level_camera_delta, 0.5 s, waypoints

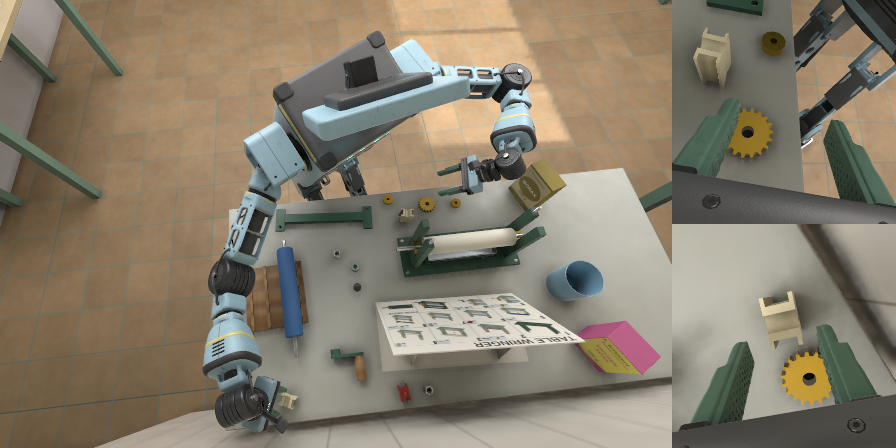R -175 1001 -109, 26 96 -6, -27 1 -96, 49. L 332 969 535, -77 64 7, 8 -1 100, 64. Base. Camera 1962, -2 93 38, 100 2 0

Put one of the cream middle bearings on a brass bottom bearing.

R504529498500499500500 B500500500
